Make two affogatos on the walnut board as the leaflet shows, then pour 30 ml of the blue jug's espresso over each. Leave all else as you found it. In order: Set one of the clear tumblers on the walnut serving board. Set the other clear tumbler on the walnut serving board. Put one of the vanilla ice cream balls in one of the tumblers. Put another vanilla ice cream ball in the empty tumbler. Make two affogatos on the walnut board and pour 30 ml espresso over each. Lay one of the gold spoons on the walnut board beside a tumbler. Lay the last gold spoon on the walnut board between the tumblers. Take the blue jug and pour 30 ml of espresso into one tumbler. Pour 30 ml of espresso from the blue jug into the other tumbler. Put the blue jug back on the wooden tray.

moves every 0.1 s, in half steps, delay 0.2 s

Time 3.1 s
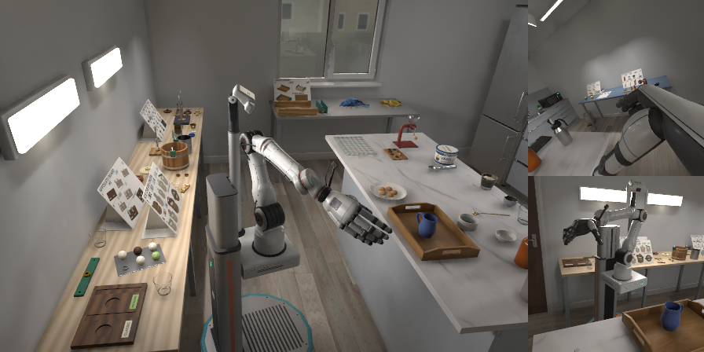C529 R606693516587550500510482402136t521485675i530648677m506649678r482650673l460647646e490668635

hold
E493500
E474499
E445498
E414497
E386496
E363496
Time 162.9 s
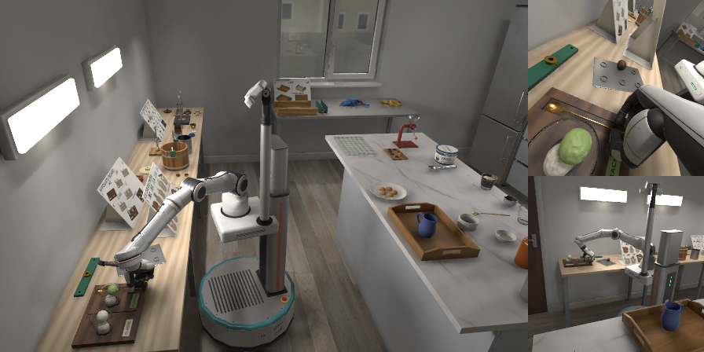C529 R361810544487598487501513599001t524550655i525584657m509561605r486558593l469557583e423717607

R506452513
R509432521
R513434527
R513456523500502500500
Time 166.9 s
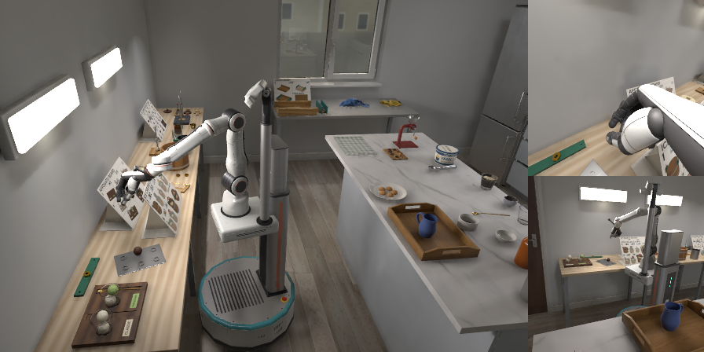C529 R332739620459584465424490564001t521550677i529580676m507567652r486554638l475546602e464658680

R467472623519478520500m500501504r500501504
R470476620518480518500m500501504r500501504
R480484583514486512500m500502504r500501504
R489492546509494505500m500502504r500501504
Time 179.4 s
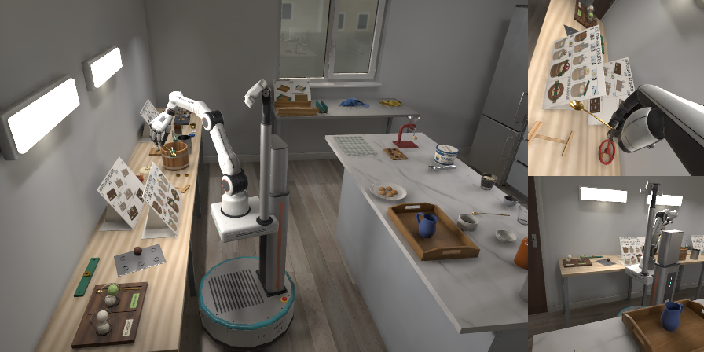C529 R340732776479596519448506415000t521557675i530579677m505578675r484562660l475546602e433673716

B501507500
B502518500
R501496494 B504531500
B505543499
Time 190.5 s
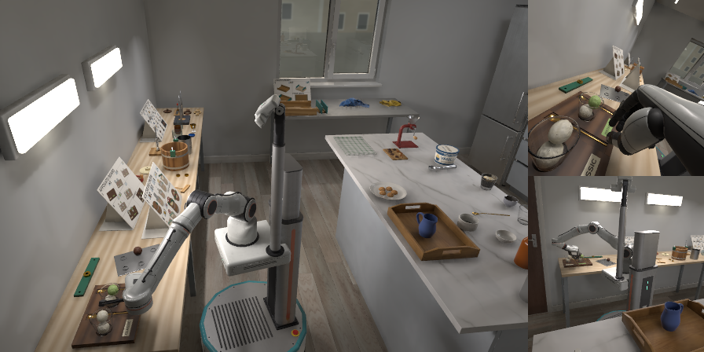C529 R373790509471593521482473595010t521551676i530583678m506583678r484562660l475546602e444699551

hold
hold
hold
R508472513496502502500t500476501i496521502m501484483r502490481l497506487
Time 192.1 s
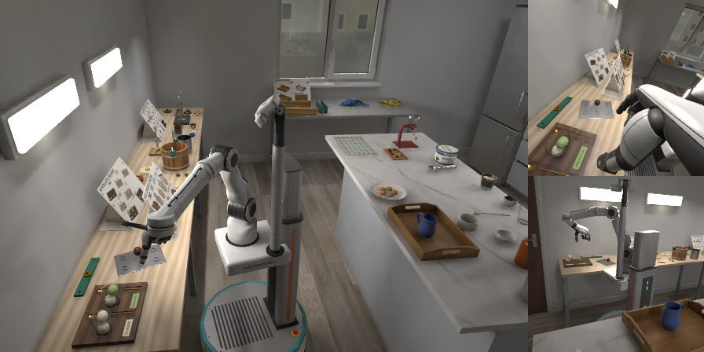C529 R390736530462592504498495600071t521503677i521629678m509562606r486556595l470555584e463665587

R508460519496506502500
R503480512
R501494504
hold
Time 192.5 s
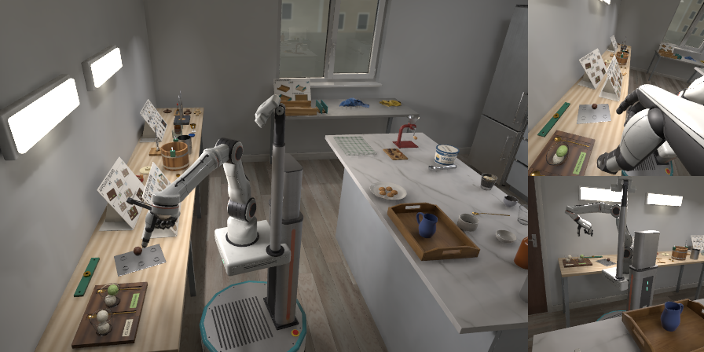C529 R393724535459591500501500600071t521503677i521629678m509562606r486557594l470555584e467662595

hold
E503500
E520502
E548506
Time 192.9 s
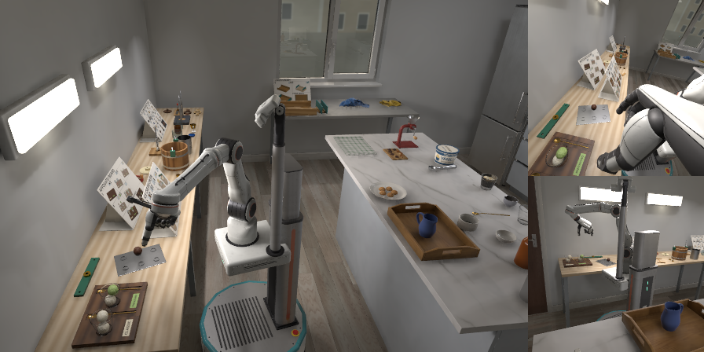C529 R393723535459591501502500600071t521503677i521629678m509562606r486557594l470555584e467662595

E577509
E592510
E585509
E558506
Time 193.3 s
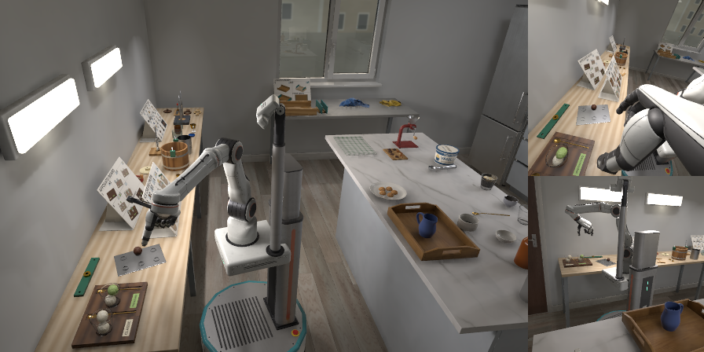C529 R393723535459591501502500600071t521503677i521629678m509562606r486557594l470555584e467662595

hold
hold
hold
hold
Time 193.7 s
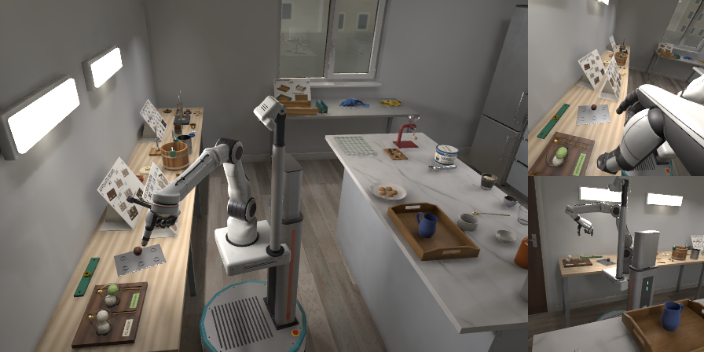C529 R393723535459591501502500600071t521503677i521629678m509562606r486557594l470555584e467662595

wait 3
B499500504
B496500513
B492501524
B489501533
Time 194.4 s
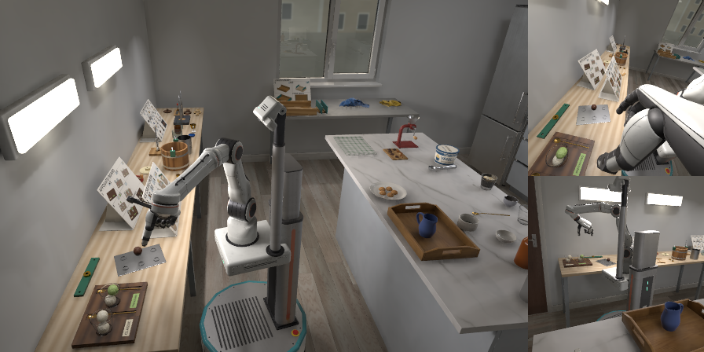C529 R393723535459591501502500600071t521503677i521629678m509562606r486557594l470555584e467662595

B487501542
B484501551
B481502559
B479502565
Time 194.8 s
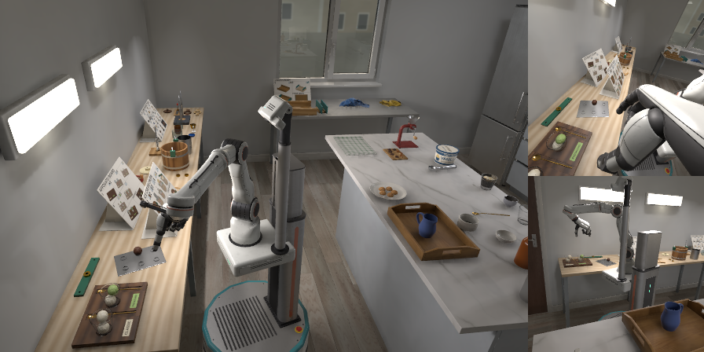C529 R406723527459591497492500600071t521503677i521629678m509562606r486557594l470555584e474662593

B478502571
B477501575
B476501578
B475502580
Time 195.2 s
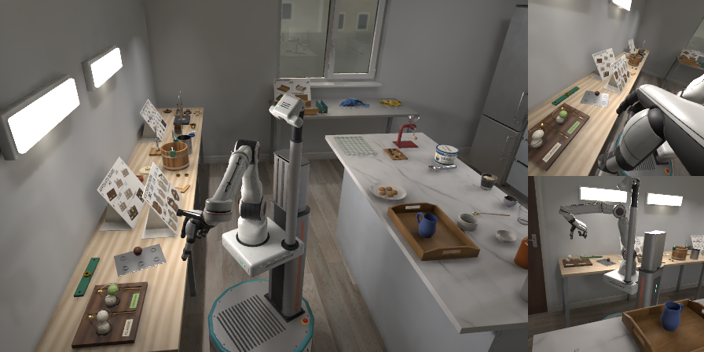C529 R435723514461591489473500596071t521503677i521629678m509562606r486557594l470555584e488662593

B474502582
B475502579
B475501578
B477501573
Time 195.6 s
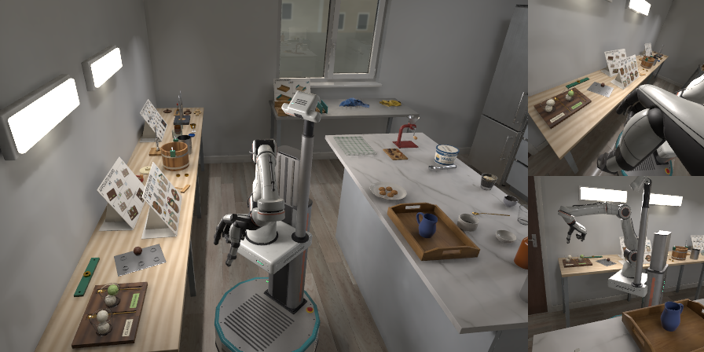C529 R472723507464591480451500587071t521503677i521629678m509562606r486557594l470555584e506662596

B479501569
B480502565
B482502557
B484502550
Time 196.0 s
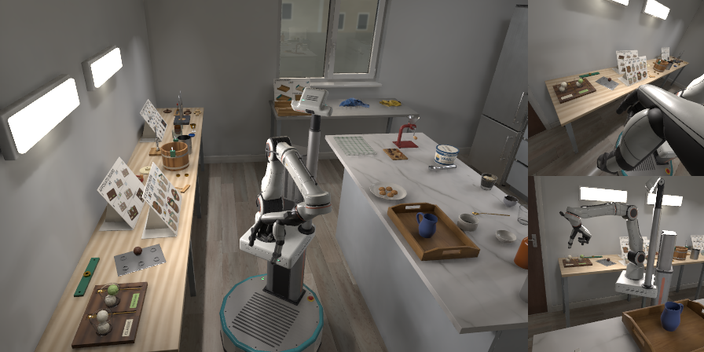C529 R508723509469591473433500574071t521503677i521629678m509562606r486557594l470555584e521662603

B487501541
B491501531
B494501522
B497500511
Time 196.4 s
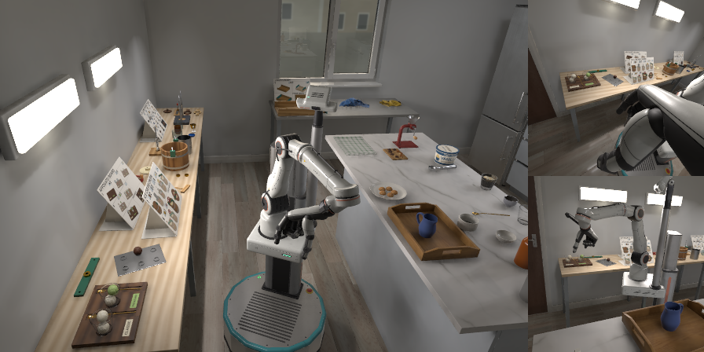C529 R532723515474591468422500563071t521503677i521629678m509562606r486557594l470555584e530662610

B498501506
R496498501 B498503509
B497505518
B496508529
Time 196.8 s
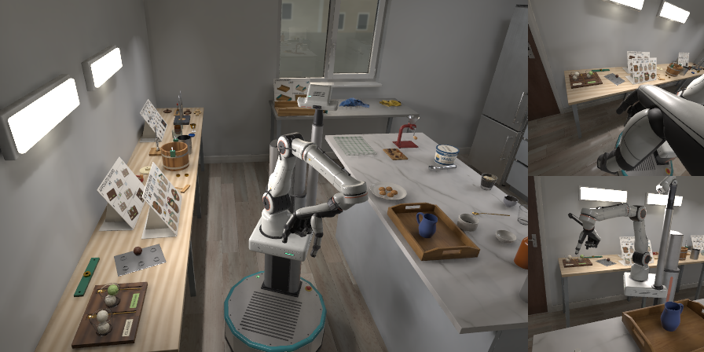C529 R539723517475591467420500559071t521503677i521629678m509562606r486557594l470555584e533662612

B494511539
B492513548
B491515555
B490517563
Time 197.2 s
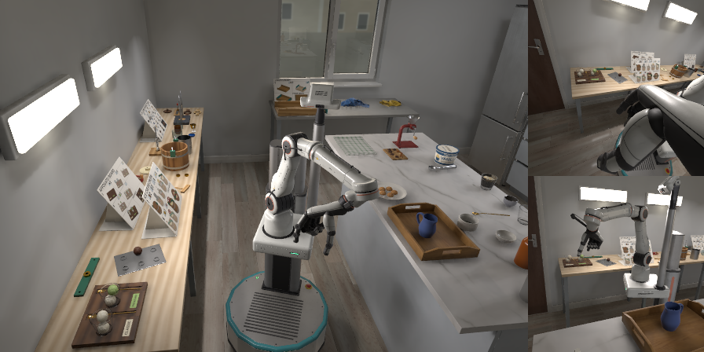C529 R553723520479591465415500552071t521503677i521629678m509562606r486557594l470555584e539662614

B489518568
B488519574
B487521578
B487521580
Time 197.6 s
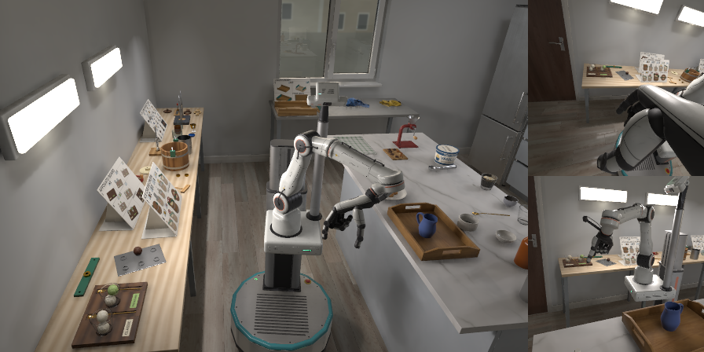C529 R584723530485591462407500536071t521503677i521629678m509562606r486557594l470555584e554662619

B487521580
B486521581
B487521579
B488520576
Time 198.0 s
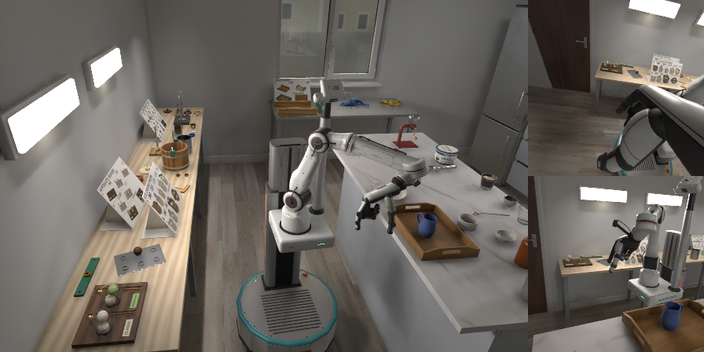C529 R621723551494591460401500513071t521503677i521629678m509562606r486557594l470555584e570662631

B489519570
B489518567
B490516559
B492514552
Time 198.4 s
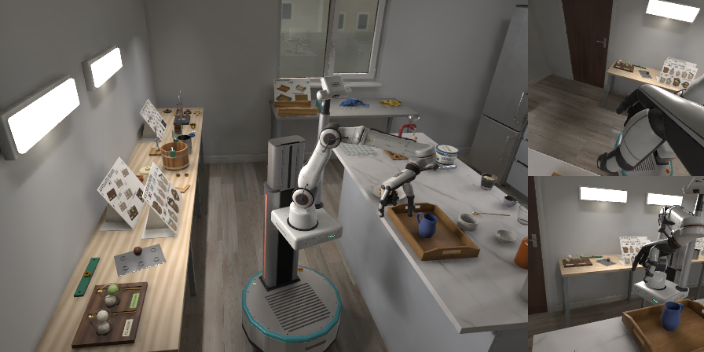C529 R651723579504591459401500490071t521503677i521629678m509562606r486557594l470555584e583662645

B493512543
B495509535
B496506524
B498504515
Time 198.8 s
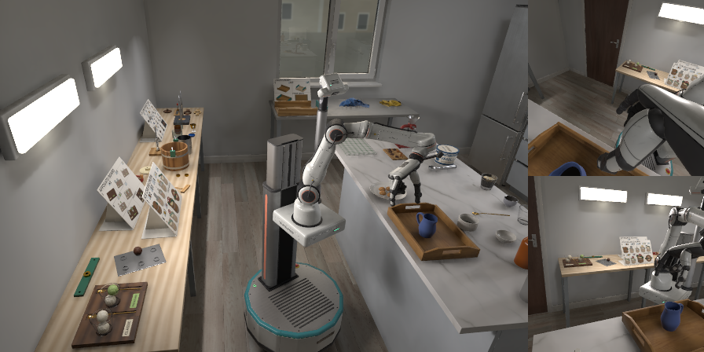C529 R667723602510591460403500474071t521503677i521629678m509562606r486557594l470555584e589662656

hold
hold
hold
hold
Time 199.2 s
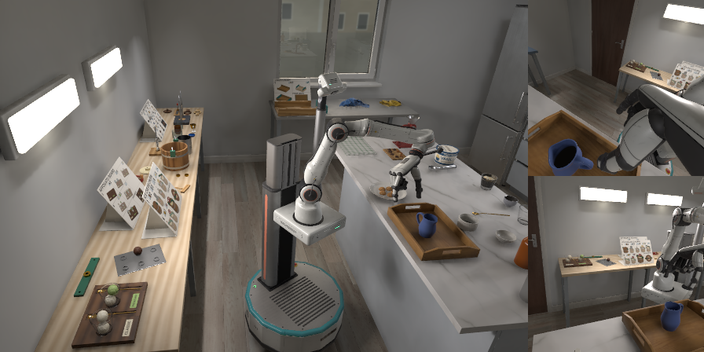C529 R672723610512591461405500469071t521503677i521629678m509562606r486557594l470555584e591662660

hold
Rt500499500i501502500m500500502
Rt500494500i503507500m499501520r500499508l501499503
Rt500487500i506514500m497525553r499504540l502496524
Rt500485499i507514499m497569565r495545573l497520559
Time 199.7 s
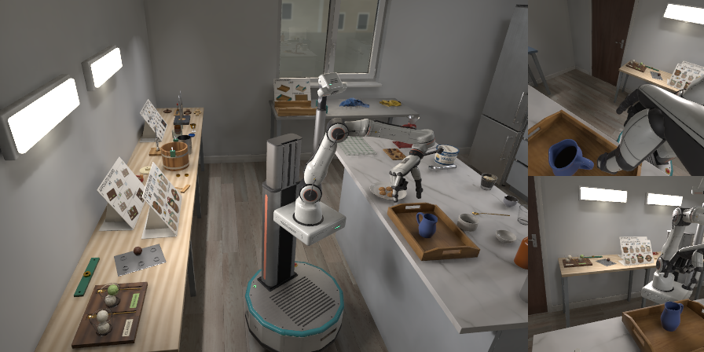C529 R672723610512591461405500469071t521503677i521630678m509562606r486557594l470555584e591662660

Rt500488498i505507499m498580544r494589564l490569562
Ri503505499m500558515r497583531l489587533
Rm500522500r501546503l492561501
Rm500508500r502514498l499526491
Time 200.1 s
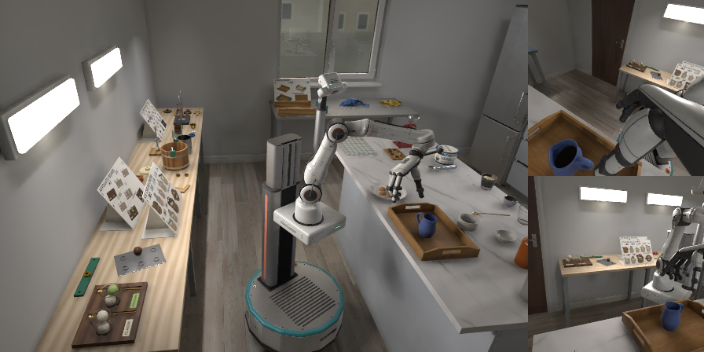C529 R672723610512591461405500469127t521487676i529645678m505624677r481602670l466580648e591662660

Rm500503500l501510495
Rl500508496
Rl499507496
Rt500506501i500499500m500499500l500499501
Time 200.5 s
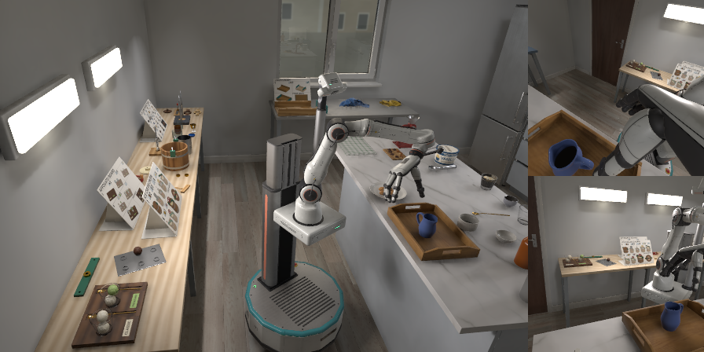C529 R672723610512591461405500469136t521484675i530649677m506649678r482649673l461640649e591662660

R518504491500498500500t500512502i500494501m500493500r500494500l500493503
R546512481500496500500t500516501i500489501m500488500r500489500l500490505
R565520473500494500500t500512500i500486500m500488500r500489500l500495503
R571520470500494500500t500503500i500488500m500488500r500489500l500496502
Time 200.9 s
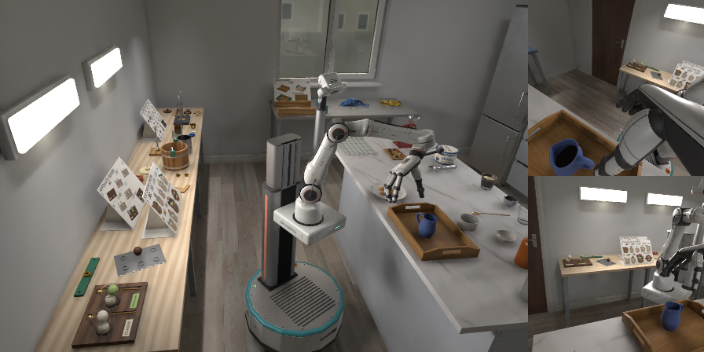C529 R673723609513591461405500469134t521491676i530646677m506647678r482647673l461641649e592663660

R563516473501494498500t500502500i500495500m500495500r500496500l500498501
R548510479500494497500t500502500m500501500r500496500l500498501
R524504489t500507500i500498500m500502500r500497500l500498501
R507500498t500501500i499500500m500499500r500498500
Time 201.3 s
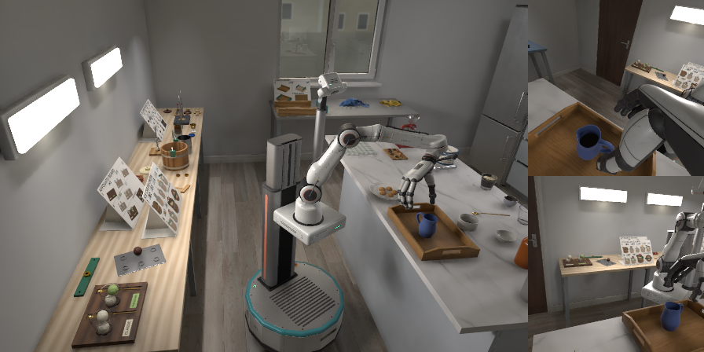C529 R688728603513592462406499466109t521501677i530630678m506632678r482634673l460634652e606669657

Rt500499500i500499500m500496500r500499500
R497496500r500499500
hold
hold
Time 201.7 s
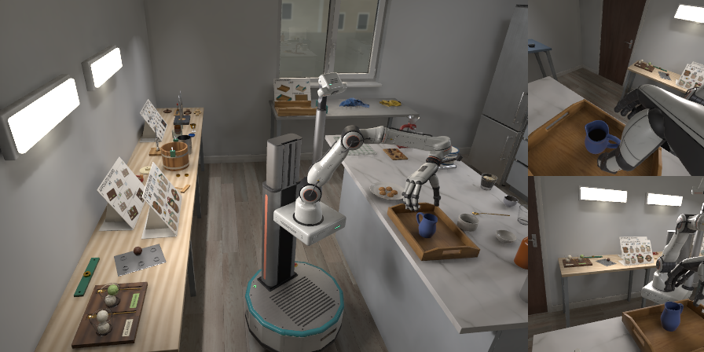C529 R692729602514591462407500464105t521504677i530630678m506632678r482631673l460632653e609670657

hold
R496498502
hold
hold
hold
